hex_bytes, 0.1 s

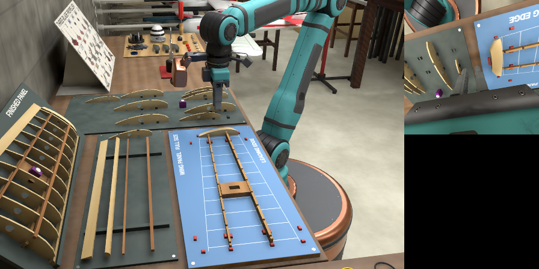R 46 473 1038, 0 100 0, 15 0 -99, 17. Camera 538, 0 49 87, 100 0 0

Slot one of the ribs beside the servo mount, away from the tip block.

8196FE803800800800D90
